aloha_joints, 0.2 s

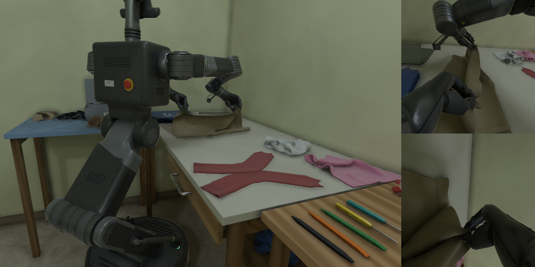R joints 95 21 -114 68 -122 105 -124, 551 -308 914, -50 -63 -60, 84 -52 -15, 1, tips 15 36 125, 20 51 126, 5 52 125, -12 47 121, -27 49 109. L joints 82 40 -95 118 75 -31 62, 360 -48 928, -41 -54 -73, -82 57 5, 2, tips 15 -36 125, 22 -52 126, 5 -53 126, -13 -49 123, -28 -49 109. Torso joints 281. Base. Camera -771 -694 1139, 87 41 -26, 43 -90 4
[1.425, 0.694, -1.661, 2.056, 1.301, -0.538, 1.079, 0.02, 0.015, -0.036, 0.125, 0.022, -0.052, 0.126, 0.005, -0.053, 0.126, -0.013, -0.049, 0.123, -0.028, -0.049, 0.109, 1.661, 0.368, -1.996, 1.184, -2.123, 1.826, -2.158, 0.01, 0.015, 0.036, 0.125, 0.020, 0.051, 0.126, 0.005, 0.052, 0.125, -0.012, 0.047, 0.121, -0.027, 0.049, 0.109, 0.281, 0.000, 0.000, 0.000]

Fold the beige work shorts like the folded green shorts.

[1.410, 0.720, -1.678, 2.009, 1.420, -0.497, 0.923, 0.00, 0.019, -0.073, 0.108, 0.019, -0.032, 0.117, 0.005, -0.042, 0.121, -0.012, -0.047, 0.122, -0.028, -0.049, 0.109, 1.624, 0.306, -2.004, 1.096, -2.131, 1.808, -2.165, 0.00, 0.019, 0.071, 0.108, 0.019, 0.032, 0.117, 0.005, 0.042, 0.120, -0.012, 0.047, 0.121, -0.027, 0.049, 0.109, 0.281, 0.000, 0.000, 0.000]
